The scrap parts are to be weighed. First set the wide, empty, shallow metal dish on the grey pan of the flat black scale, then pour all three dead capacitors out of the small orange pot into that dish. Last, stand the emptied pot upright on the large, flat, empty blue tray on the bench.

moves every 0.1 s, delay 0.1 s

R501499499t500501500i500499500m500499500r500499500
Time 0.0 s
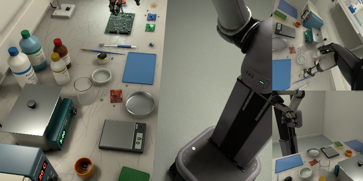C550 R495624449500600500421500439081t513490603i518589604m503590605r489590602e556578406

R503505496499498500500t500509501i500491501m500491500r500491500
R506515491498495501500t500512501i500486501m500488500r500488500
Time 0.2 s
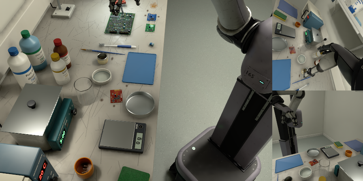C550 R495624449500600500421500439081t513490603i518588604m503589605r489590602e556578406

R511530483497490502500t500514501i500487501m500488500r500489500
R515543476496485503500t500512500i500489500m500488500r500488500
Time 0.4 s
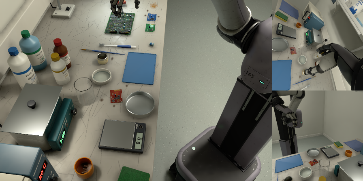C550 R496627447500600499423499437066t513500605i518577606m503580605r489580602e556578406

R518553471495482504500t500512500i500489500m500488500r500488500
R520558469494480504500t500511500i500490500m500488500r500488500
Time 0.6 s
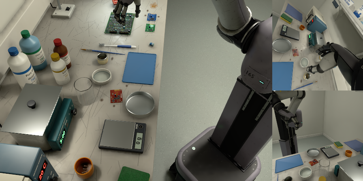C550 R498634443498600496428496430052t513507605i518571606m503573605r490573602e556578405

R520560468493480504500t500501500i500499500m500499500r500494500
R521561467493480504500t501509499i500495499m500498499r500494500
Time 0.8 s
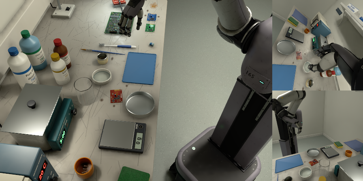C550 R501644438496600493437492423039t513513605i518565606m503566605r490566602e555579404

R521561467493480504500t500502500i500496500m500495500
R521560467494479504500t500504500m500495500
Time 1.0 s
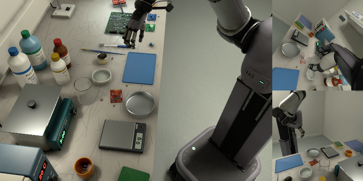C550 R503652434495599489444488418040t513514605i518565605m503567605r490564602e553580405

R520561468494480504500t500499500i500499500m500498500
R519561469494481504500t501512498i500493499m500498500
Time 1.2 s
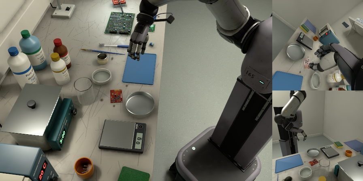C550 R507664427495599484457483411032t513517605i518561606m503562605r490561602e550581406

R517561472495484503500t499500500i500499500m500499500
R515558476496487503500t500507499i500496500m500497500
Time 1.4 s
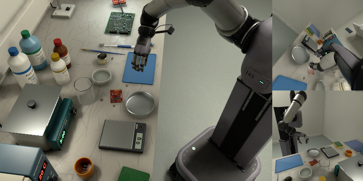C550 R510674422494598480467479408026t513521604i518558605m503562605r490561602e545585407

R512549481497490502500t499496501i500503500m500499500
R510537485497493502500
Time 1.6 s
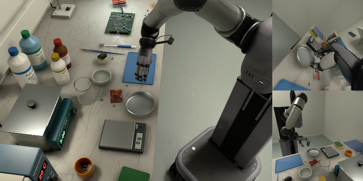C550 R512684418495597478474477406024t513522604i518557605m503560605r490561602e540589408

R507524491498495501500m500501500
Rt500498500
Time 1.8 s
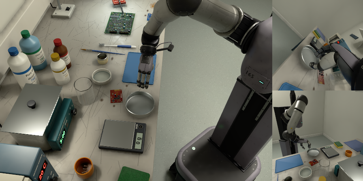C550 R513689416495597476477476406027t513520604i518559605m503560605r490561602e536593409

R502505498
hold
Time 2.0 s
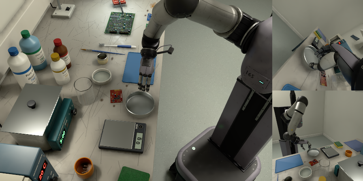C550 R514692415495597475479475406030t512518605i518560605m503561605r490561602e535595410

hold
hold
hold
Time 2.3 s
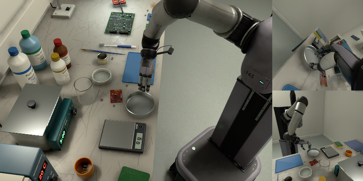C550 R514692415495597475479475406030t512518605i518560605m503561605r490561602e534596410

hold
R501498499
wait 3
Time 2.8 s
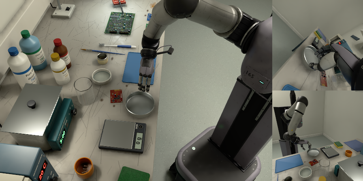C550 R514692415495597475479475406030t512518605i518560605m503561605r490561602e535596410

R501500500
R501507500
R501514500
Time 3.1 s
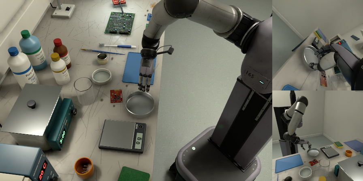C550 R514692415495597475479475406030t512518605i518560605m503561605r490561602e535595410

R501520500
R501522500
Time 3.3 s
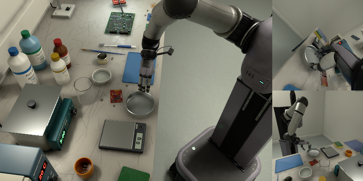C550 R514694415495597475479475406030t512518605i518560605m503561605r490561602e534597410

R501521499
R501518499
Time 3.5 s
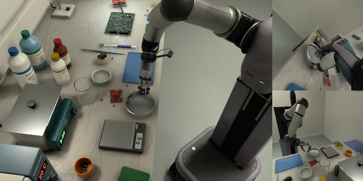C550 R514697415495597475479475406030t512518605i518560605m503561605r490561602e532600411

R501512499
hold
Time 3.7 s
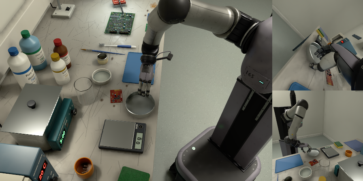C550 R514701415495597475479475406030t512518605i518560605m503561605r490561602e530602412

hold
hold
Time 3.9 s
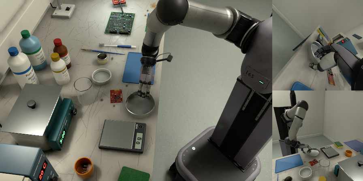C550 R514702415495597475479475406030t512518605i518560605m503561605r490561602e529603412

hold
Rt500505500i500496500m500495500r500495500
hold
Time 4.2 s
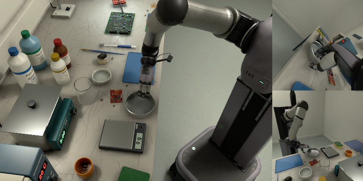C550 R514702415495597475479475406030t512518605i518560605m503561605r490561602e529603412

Rt500505500i500496500m500495500r500494500
Rt500505500i500496500m500495500r500494500
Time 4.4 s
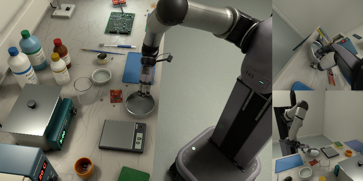C550 R514702415495597475479475406026t512520605i518559605m503558605r490559602e529603412

Rt500504500i500496500m500495500r500494500
Rt500504500i500496500m500495500r500494500
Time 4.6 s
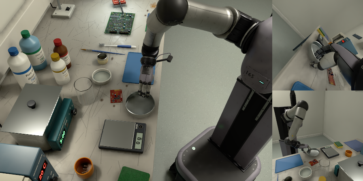C550 R514702415495597475479475406019t513524605i518556605m503555605r490554602e529603412

Rt500504500i500495500m500495500r500494500
Rt500505500i500495500m500495500r500494500
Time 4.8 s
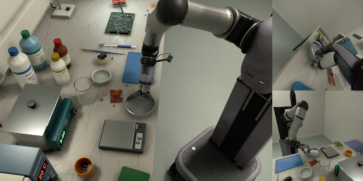C550 R514702415495597475479475406015t513526605i518554605m503552605r490551602e529603412

Rt500505500i500495500m500495500r500494500
Rt500505500i500495500m500495500
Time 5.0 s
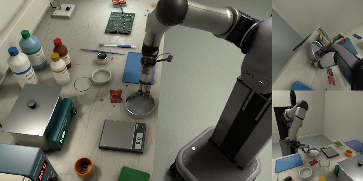C550 R514702415495597475479475406009t513528605i518551605m503549605r489548603e529603412

Rt500505500i500495500m500495500
Rt500505498i500497499m500499499r500498499
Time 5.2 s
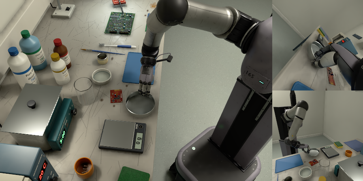C550 R514702415495597475479475406003t513531605i518548606m503545605r489544603e529603412

Rt501515494i499491496m500497498
Rt503525487i499486493m500495496r501496498
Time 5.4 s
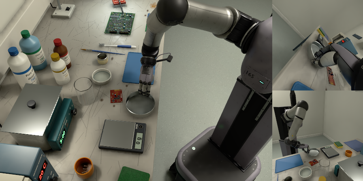C550 R514702415495597475479475406001t513532605i518547606m503544606r489543603e529603412

R500493499t503526486i499485492m501494496r501496498
R500482497500501500500t503525487i499484493m501493496
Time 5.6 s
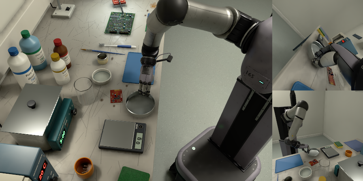C550 R514702415495597475479475406000t513534604i518547605m503544605r490543602e529603412

R498467492500502500500t502524488
R495453485500504500500i499483492m500492496
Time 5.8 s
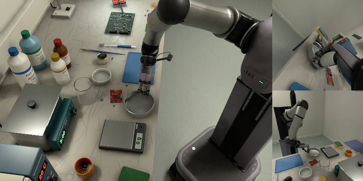C550 R514699415495597475479475406000t515536603i518547605m504544604r490542602e530602411

R490453472500507501500
R483466456500511500500
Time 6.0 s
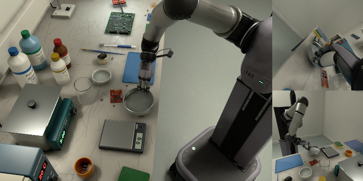C550 R513692412494597476477475406000t516535604i520547605m504543604r490543602e534596409

R478482443500515500500t498524487i496484492m500494497
R474493436500517500500e530494466
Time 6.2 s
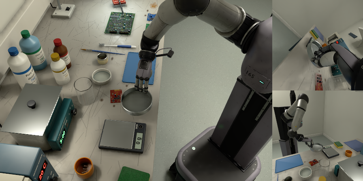C550 R511687407493597476473475407000t516534604i521546605m504543604r490543602e540591405

R474499436500517500500e526501467
R476505439499516501500t498521489i501483492m501494497e520505472
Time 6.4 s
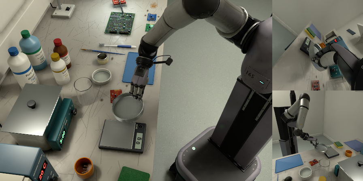C550 R505686395491597478462476411000t516537603i514547605m503543604r490540601e545589400

R481509449499514501500e509505486
R486512462499510501500e501505494
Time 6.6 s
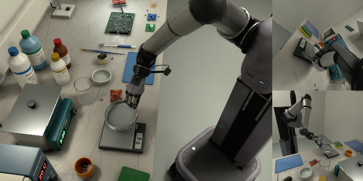C550 R501687385489597478454475414000t517537603i517547605m503543604r490541601e549590395

R491511476500507500500t495521490r500497498e497504498
hold
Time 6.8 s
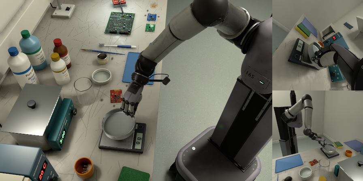C550 R498689379487597479450475417000t518536603i519546605m504543604r490542602e550591393

hold
Rt493522488r501496498
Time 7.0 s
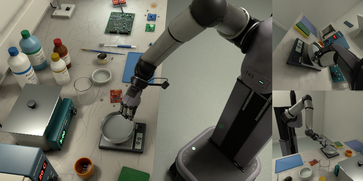C550 R497690378487597479448475418000t518536604i519546605m504543604r489542601e549591393

hold
hold
R501506498
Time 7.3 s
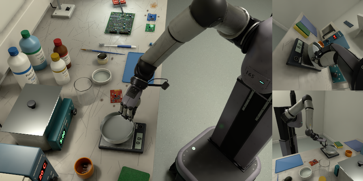C550 R497690377487597479448475418000t517536603i519546605m504543604r490542601e549591393

R501513497t492522488r501495498
R501516497
